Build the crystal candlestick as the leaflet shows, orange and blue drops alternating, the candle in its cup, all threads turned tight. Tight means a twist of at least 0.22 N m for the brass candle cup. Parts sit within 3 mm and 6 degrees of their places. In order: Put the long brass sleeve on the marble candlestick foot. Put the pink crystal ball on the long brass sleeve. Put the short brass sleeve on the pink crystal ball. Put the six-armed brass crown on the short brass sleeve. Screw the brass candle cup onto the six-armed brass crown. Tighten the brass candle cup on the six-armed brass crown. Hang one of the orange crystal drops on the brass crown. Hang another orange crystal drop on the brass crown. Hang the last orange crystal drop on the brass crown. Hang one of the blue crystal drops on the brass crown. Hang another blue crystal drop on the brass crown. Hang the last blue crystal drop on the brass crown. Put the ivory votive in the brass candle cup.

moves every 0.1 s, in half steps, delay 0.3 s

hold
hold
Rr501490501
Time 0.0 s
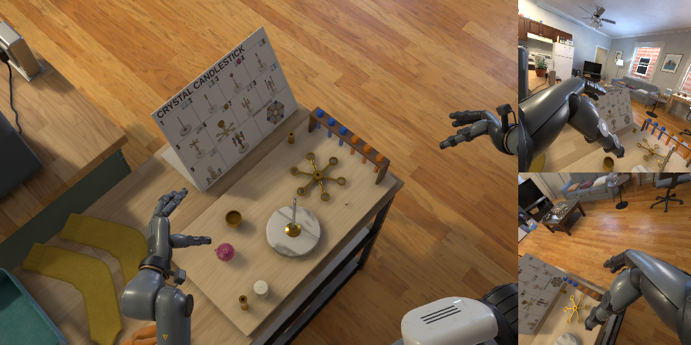C562 R598767418422561514545539580096t517487622i529606624m506607625r482607621e666787338 L450772367560554559550532419096t517513622i529394624m506393625r482393621e452802244

Rr504458495
Rr505437468
Rr504449449
Rr501477454
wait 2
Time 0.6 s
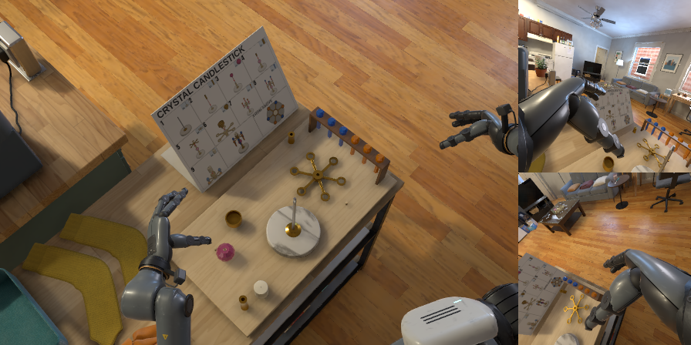C562 R598767418422561514545539580096t517487622i529606624m506607625r486563614e666787338 L450772367560554559550532419096t517513622i529394624m506393625r482393621e452802244

Rr500500497
R498500499
R490498498499498504500
R475496497498496510500
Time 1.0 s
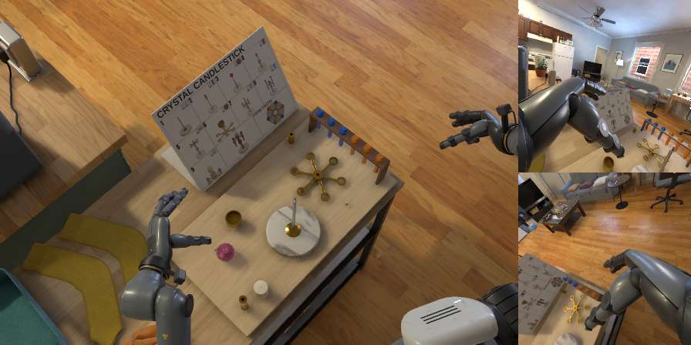C562 R598767418422561514545539580096t517487622i529606624m506607625r487540568e666787338 L450772367560554559550532419096t517513622i529394624m506393625r482393621e452802244

R462496494496496518500e495502507
R446494491491494524500e495502509
R430490487489492530500e490504515
R420486481486490537500e487506517
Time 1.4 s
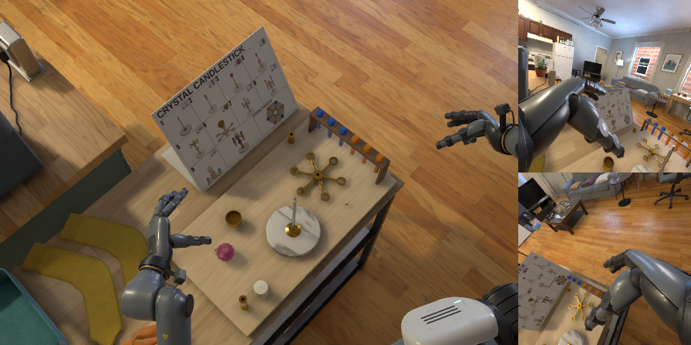C562 R594766417419557513541542581096t517487622i529606623m506607625r487540566e665788339 L450772367560554559550532419096t517513622i529394624m506393625r482393621e452802244

R411480475480488544500e487506519
R403474468471488549500e483506522
R399468462463488554500e480508525
R398462460454488560500e479508527
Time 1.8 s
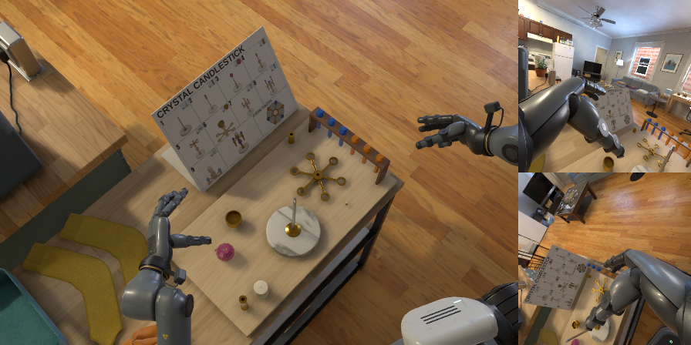C562 R578763414407536503525557578096t517487622i529606623m506607625r487540566e664788342 L450772367560554559550532419096t517513622i529394624m506393625r482393621e452803244

R400458459444488560500e477508528
R405454458433486560500e474508529
R413446459417486563500e471512527
R426442464400484563500e469518525
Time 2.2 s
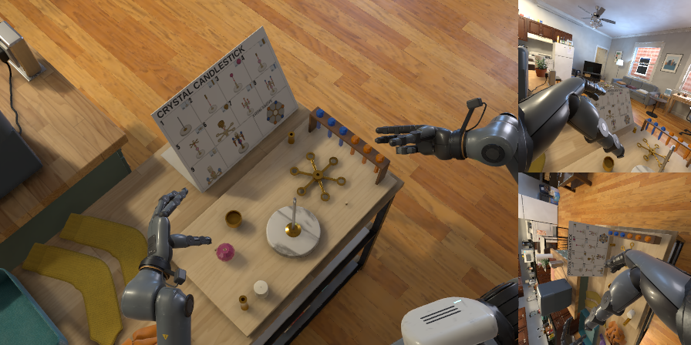C562 R553753405401489489485583553096t517487622i529606623m506607625r487540566e659789349 L450772367560554559550532419096t517513622i529394624m506393625r482393621e452802244

R439444475388482561500e466522522
R447456489377480555500e463526518
R447472504367478547500e461526520
R441494514362474538500e459524519
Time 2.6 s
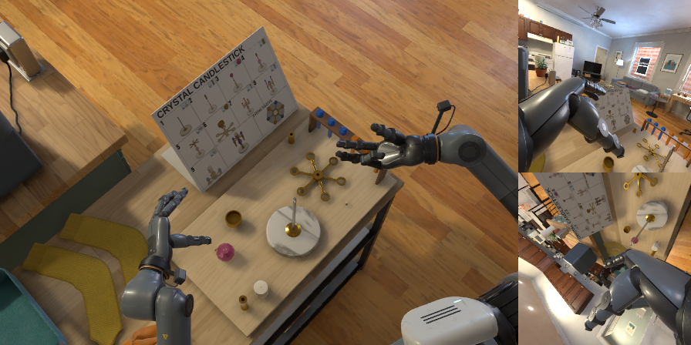C562 R537740398418443505443581489096t517487622i529606623m506607625r487540566e652792355 L450772367560554559550532419096t517513622i529394624m506393625r482393621e452802244

R430518521354472531500e456522520
R420540519354474520500e456516522
R415556511362482509500e457510524
R414568496375490496500
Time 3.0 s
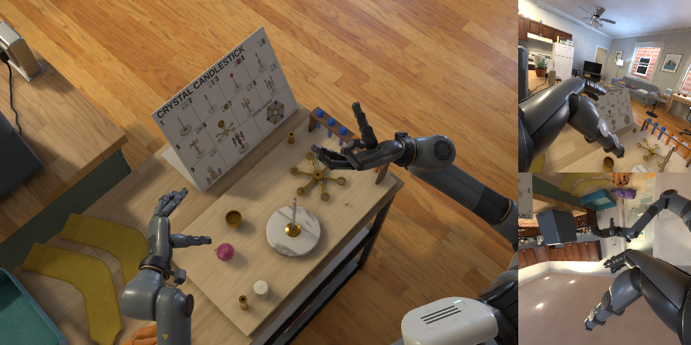C562 R525738402431449552435512425096t517487622i529606623m506607625r487540566e643796360 L450772367560554559550532419096t517513622i529394624m506393625r482393621e452802244

R417582477385494487500
R421590460389494482500e457498524
R430582446389496482500e452504520
R439568435390500485500e446504520
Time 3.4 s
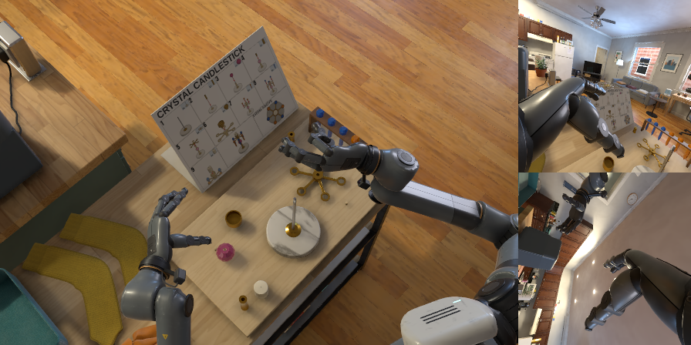C562 R508751404426501568442448437096t517487622i529606623m506607625r487540566e636797364 L450772367560554559550532419096t517513622i529394624m506393625r482393621e452803244

R447552429396506487500e444504520
R456544424405510486500e442502517
R464540420414512485500e443500515
R470538420420514485500e446498512
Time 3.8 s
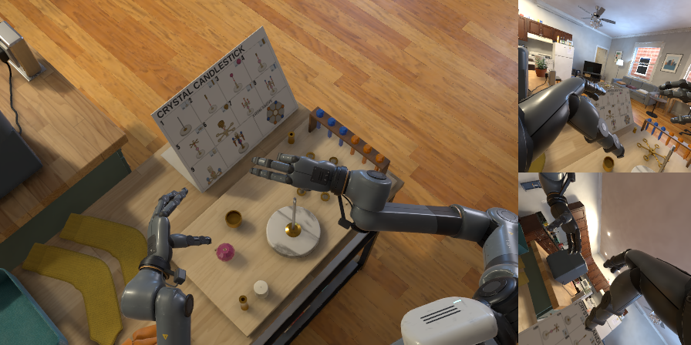C562 R494770391428555543436424491096t517487622i529606623m506607625r487540566e626798369 L450772367560554559550532419096t517513622i529394624m506393625r482393621e452802244

R477536423427516484500e449496511
R484534428436518483500e452494510
R492532431445520482500e454494509
R496528437453520483500e457492507
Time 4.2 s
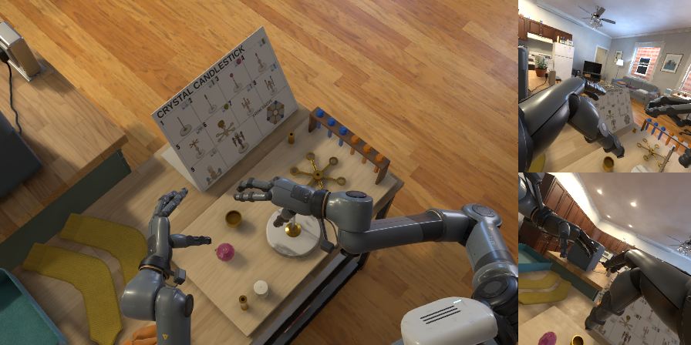C562 R486780371439579502431445547096t517487622i529606623m506607625r487540566e611799372 L450772367560554559550532419096t517513622i529394624m506393625r482393621e452802244

R500524442459518483500e462492505
R504520450466518483500e464492504
R507518458474518484500e467492503
R507516464480516486500e473492503
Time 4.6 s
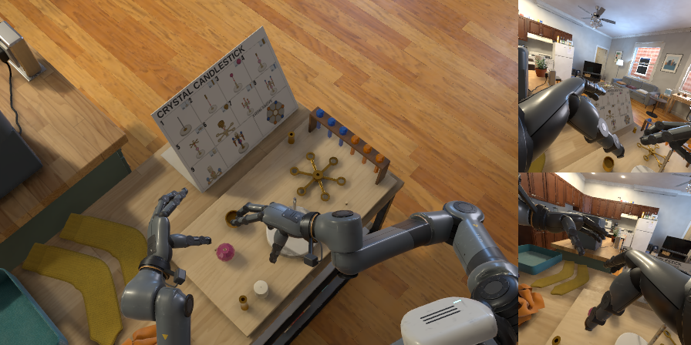C562 R484786358446582482434472570096t517487622i529606623m506607625r487540566e604798373 L450772367560554559550532419096t517513622i529394624m506393625r482393621e452803244

R507512470485514490500e478494502
R506510479488510491500e482496502
R506506485492508493500e487496501
R503502491495504496500
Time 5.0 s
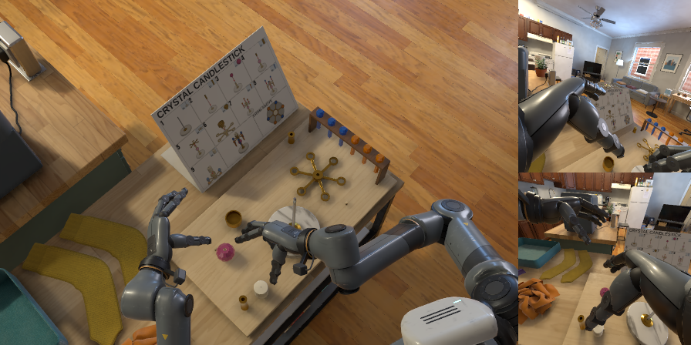C562 R486790349452583472442493581096t517487622i529606623m506607625r487540566e598796374 L450772367560554559550532419096t517513622i529394624m506393625r482393621e452802244

hold
hold
hold
R498518499t500504501i500496501m500496500
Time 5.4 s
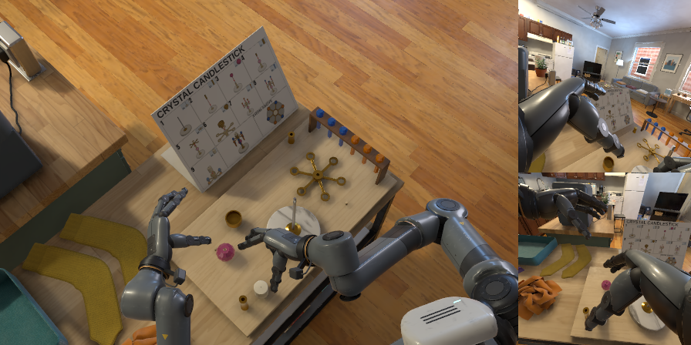C562 R487791346454583470446500584096t517487622i529606623m506607625r487540566e595796374 L450772367560554559550532419096t517513622i529394624m506393625r482393621e452802244

R495540496t500510502i499491501m500490500
R491566495t500510501i499489501m500488500
R488586493t500511501i499488500m500488500
R486598493t500512500i499488500m500488500e521530478
R486598491t500512500i499489500m500488500e518526479
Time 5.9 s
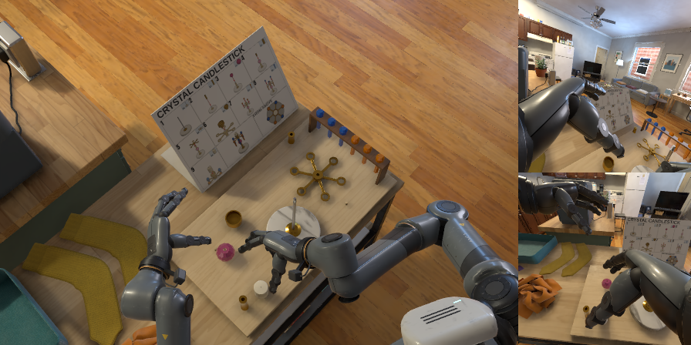C562 R486795346454584470446500584094t517492623i529601625m506603625r487540566e596797373 L450772367560554559550532419096t517513622i529394624m506393625r482393621e452802244

R488590491t500512500i499488500m500488500e514526480
R490576492t500512500i499488500m500488500e510522480
R491554495t500510500i500495500m500493500
R495534496t500507500i500495500m500495500
